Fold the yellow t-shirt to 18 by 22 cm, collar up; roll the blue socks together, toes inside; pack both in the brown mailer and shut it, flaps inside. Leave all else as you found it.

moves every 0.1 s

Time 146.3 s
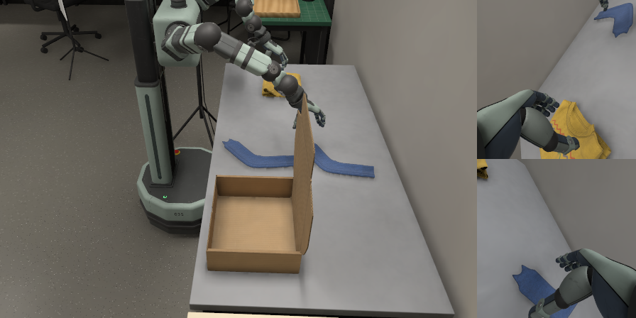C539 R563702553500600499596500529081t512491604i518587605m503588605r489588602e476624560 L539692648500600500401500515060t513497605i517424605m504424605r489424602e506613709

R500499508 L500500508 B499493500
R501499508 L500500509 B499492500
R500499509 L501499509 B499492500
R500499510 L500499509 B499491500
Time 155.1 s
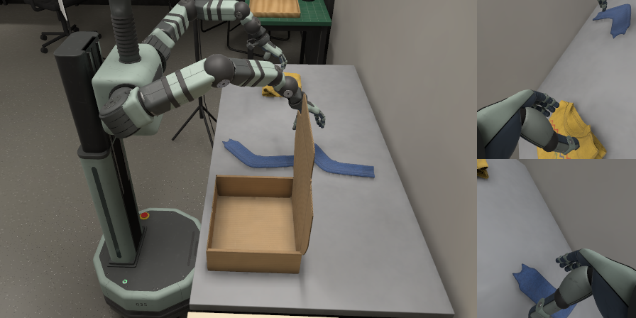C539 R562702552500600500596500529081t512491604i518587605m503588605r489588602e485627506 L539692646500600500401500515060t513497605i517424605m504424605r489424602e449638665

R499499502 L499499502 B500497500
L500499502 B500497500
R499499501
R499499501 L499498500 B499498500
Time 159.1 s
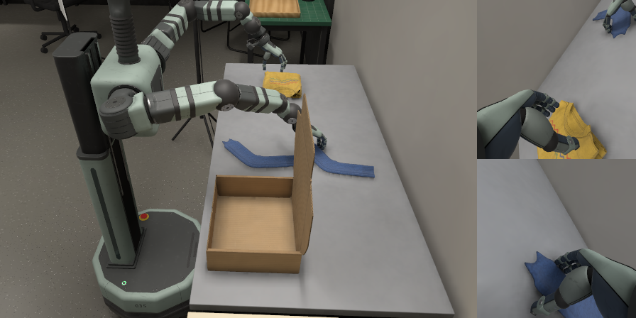C539 R567726551500600500594500535072t512498605i518581606m503583605r489582602e489647509 L539692646500600500401500515060t513497605i517424605m504424605r489424602e448638664

R498500499t501514501i500493501m500496500r500495500
Rt501517501i500491501m500494500
Ri500493500
Rt500511499i500494500m500496500r500498500
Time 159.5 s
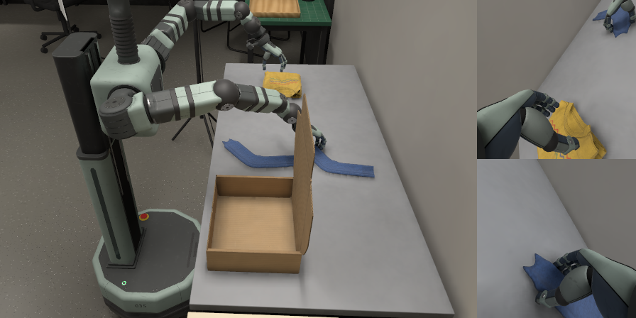C539 R567726551500600500594500535052t513510606i518572606m503577605r489577602e489647509 L539692646500600500401500515060t513497605i517424605m504424605r489424602e448638664

Rt500509499i500495500m500496500r500497500
Rt500508498i500495499m500496500r500496500
Rt501510497i500491498m500491499r500494500
Rt501507498i500493499m500493500
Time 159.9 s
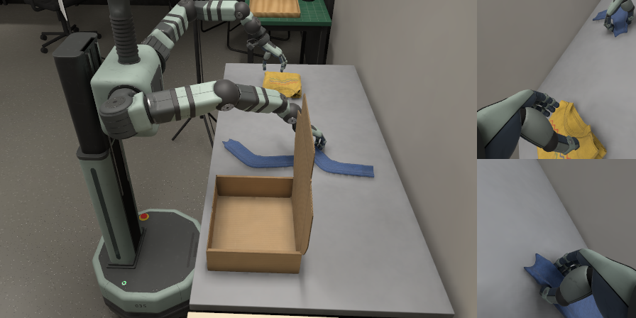C539 R567726551500600500594500535038t513519604i518567606m503573605r489573602e489647509 L539692646500600500401500515060t513497605i517424605m504424605r489424602e449638664

R498500498t500497500i500499500m500497500r500498500
Rt499487501i500505500m500502500r500501500
Rt499485501i500507500m500503500
Ri500507500
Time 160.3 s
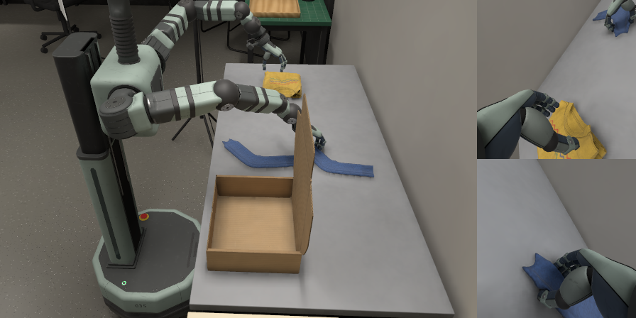C539 R567726551500600500594500535044t513512604i518568605m503571605r489572602e489647508 L539692646500600500401500515060t513497605i517424605m504424605r489424602e448638664

Rt500493500i500506500
Rt500497500
Rt500499500
R499500499t500502500i499500500r500497500
Rt500507500i500496500m500499500r500495500
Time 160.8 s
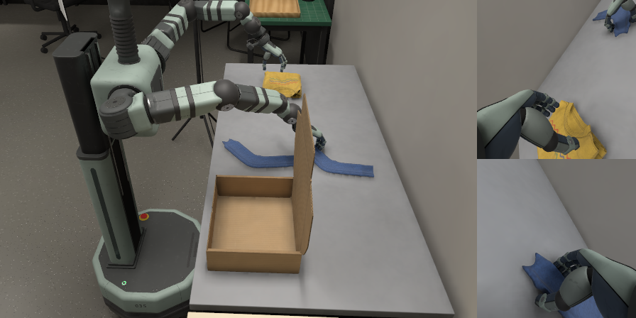C539 R567726551500600500594500535053t513507604i517574605m503571605r489571602e489647509 L539692646500600500401500515060t513497605i517424605m504424605r489424602e448638664

Rt501513499i500492500m500497500
Rt501519498i500489500m500495500r500497500
Rt501517497i500489499m500494499r500496500
R498501499t500512498i500490499m500493500r500494500
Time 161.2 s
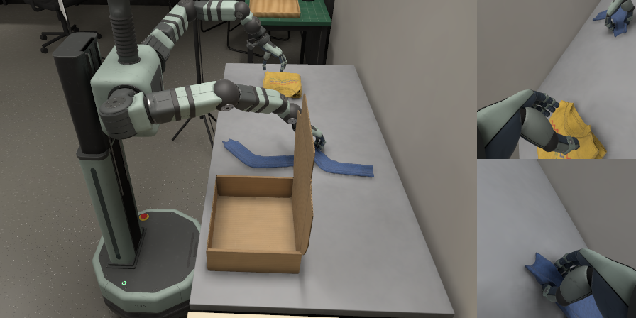C539 R568726551500600500594500535027t514525603i517563605m503565604r489566602e489647509 L539692646500600500401500515060t513497605i517424605m504424605r489424602e448638664

Rt500508499i500491499m500493500r500492500
R498500499t500501500i500495499r500493500
Rt500501500i500496500m500495500r500494500
R498500499t500499501r500495500
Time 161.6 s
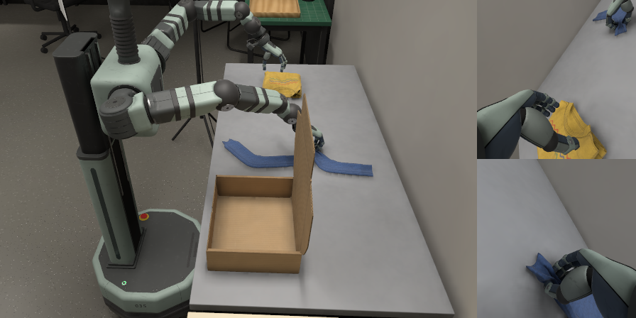C539 R567726551500600500594500535017t513529602i517557604m503560604r489558602e489647509 L539692646500600500401500515060t513497605i517424605m504424605r489424602e448638664

Rt500501500i500498500m500496500
Ri500498500r500497500
Rt500506498i500495499m500496499r500497500
Rt501509497i500493498m500496499
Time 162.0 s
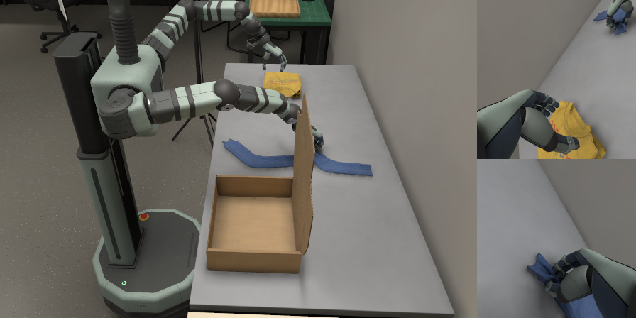C539 R567726551500600500594500535011t514531602i517554604m503555604r489554602e489647509 L539692646500600500401500515060t513497605i517424605m504424605r489424602e448638664

Rm500496499r500498500
R499500499t500506498i500495499r500498500
Rm500498500
R498500499t500504499i500496500m500498500r500498500
Rt500505499i500496499m500497500
Rr500498500
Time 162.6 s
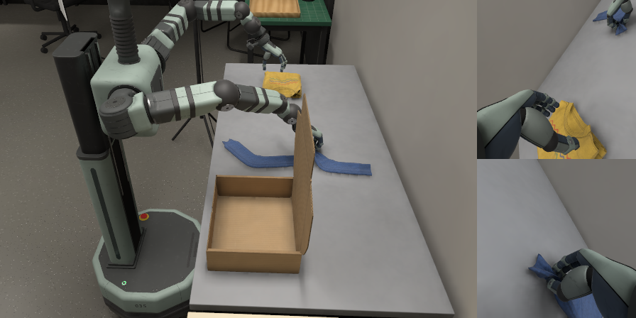C539 R567726551500600500594500535003t514535601i518551604m503552604r489551602e489647509 L539692646500600500401500515060t513497605i517424605m504424605r489424602e448638664

Rt500506499i500495499m500497500r500498500
Rt501507498i500494499r500498500
Rm500497499
Rt501508497i499493498m500496499r500498500
hold
R498500499
Ri500493498m501496499r500499500
Rt501509497i500492498
Rr500499500
Rr500499500
Rt500510496i499492497m500495498r500498500
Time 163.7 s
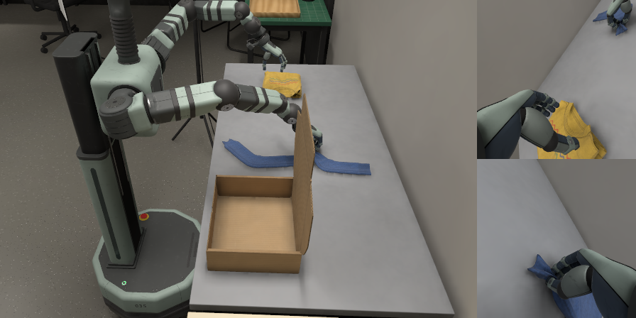C539 R567726551500600500594500535002t514535602i517550605m504549605r489546602e489647509 L539692646500600500401500515060t513497605i517424605m504424605r489424602e448638664

hold
Ri500491497
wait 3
R497495499 L497499498500501500500
R496489499500499500500 L496498497
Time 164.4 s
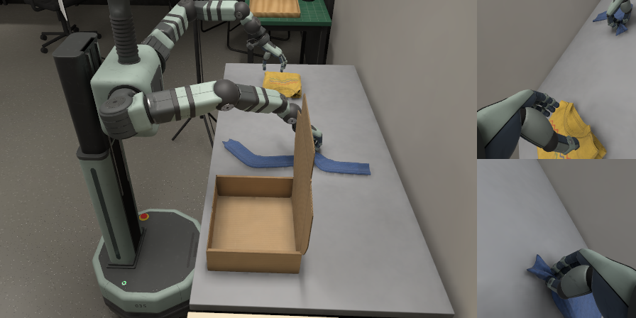C539 R567725551500600500594500535002t514535603i518550605m504549605r489545602e489646508 L539692646500600500401500516060t513497605i517424605m504424605r489424602e448638664

R496484498 L495497496500502500500
R495481497500498500500 L494496495500502500500
R493481498500498500500 L493497495500502500500
R491481498501498500500 L492497494500503500500
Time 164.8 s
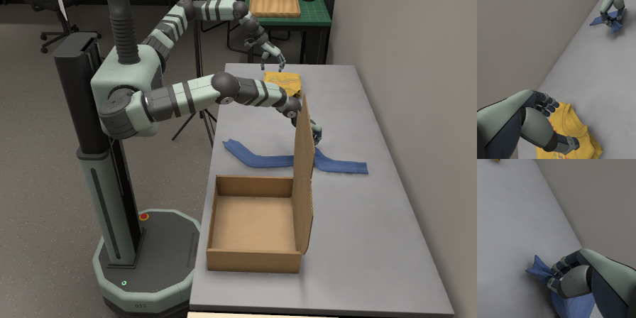C539 R566719551500600500593500537002t514535603i518550605m504549605r489545602e488639506 L537691645500600500402500518060t513497605i517424605m504424605r489424602e447639665

R490480498501498500500t500511496 L491497492500503500500
R490479498500497500500 L490497491500503500500
R487479497500496500500 L489497489500504500500
R485479497500496500500 L488497488500505500500
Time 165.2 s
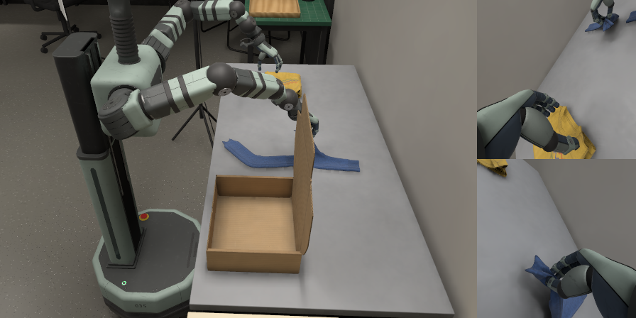C539 R561710550500600500591500541001t514536603i518550605m504549605r489545602e486630502 L533690641500600500403500524060t513497605i517424605m504424605r489424602e445640666

R483479497500496500500i499491497r500499500 L486497486500505500500
R481479497500496500500m500495498 L485497484500504500500
R479480497500496500500 L484497482500504500500
R477483497500496500500 L483497482500505500500
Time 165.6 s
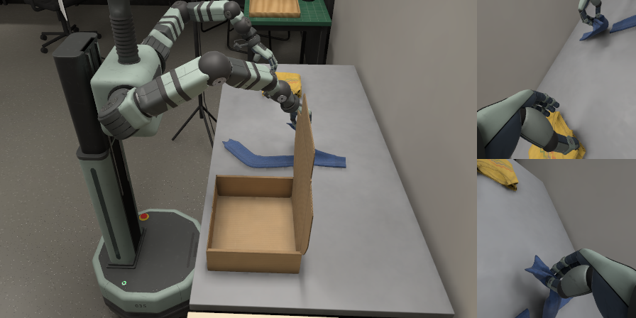C539 R553701549500600500588500547001t514535603i518550605m503549605r489544602e483620497 L527690635500600500405500530060t513497605i517424605m504424605r489424602e442641667

R477487496500496501500 L483498483500505500500
R477490497500497501500t500512495 L484499483500505500500
R477492497500497500500 L484499484500505500500
R477494497500497500500 L484499485500504500500
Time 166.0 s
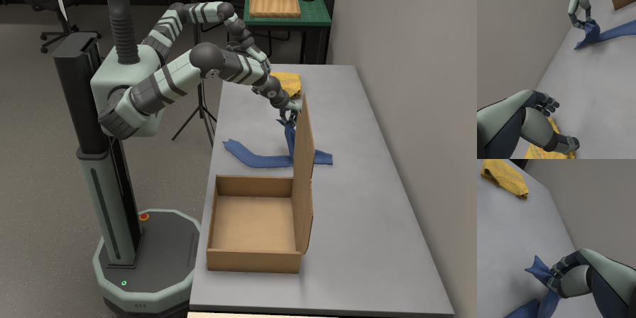C539 R543697548500600500586500551001t514536603i518550605m503549605r489544602e478612493 L520689628500600500407500537060t513497605i517424605m504424605r489424602e439644668

R477496497500497500500e495492489 L484499485500504500500
R477497497500497500500e495493490 L485499486500504500500
R478497497 L485499487500504500500
R479497498500498501500 L485499488499504500500
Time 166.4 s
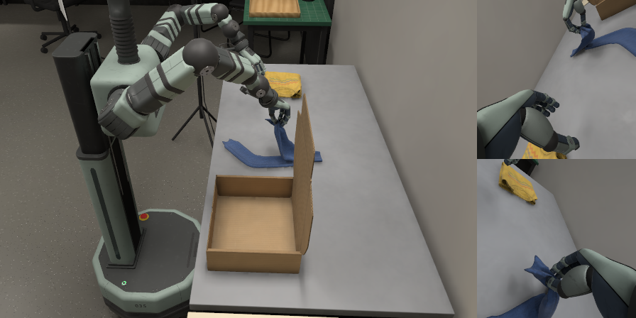C539 R535695548500600500584500555001t514536603i518550605m503549605r489544602e475608488 L514689623500600501409500542060t513497605i517424605m504424605r489424602e437646669

R479497498500498500500 L486498489499503500500
R480498498500498500500 L488498489500503500500
R483499497500498500500 L489499490500503500500
R486499498 L490500492500502500500
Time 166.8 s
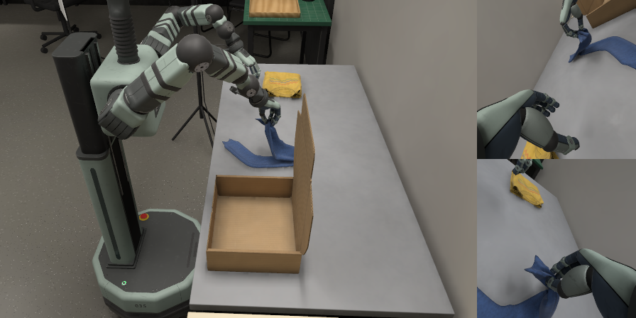C539 R526695547500600500582500557001t514536603i518550605m503549605r489544602e473605486 L509689618500600500412500547060t513497605i517424605m504424605r489424602e435647669

R491499499 L494500495
L498499498500501500500
R499500499 L499499499
hold
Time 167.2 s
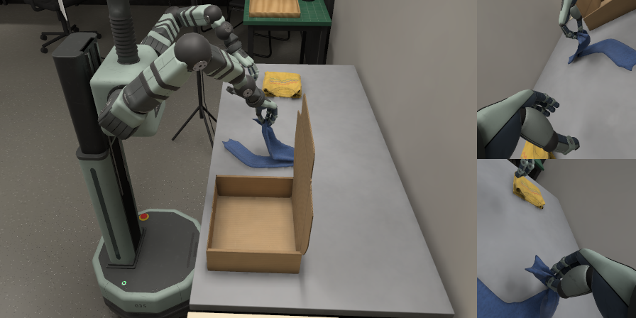C539 R524695547500600500582500557001t514536603i518550605m503549605r489544602e472604486 L507689617500600500412500548060t513497605i517424605m504424605r489424602e435648669

hold
hold
L499499498
L498499497
hold
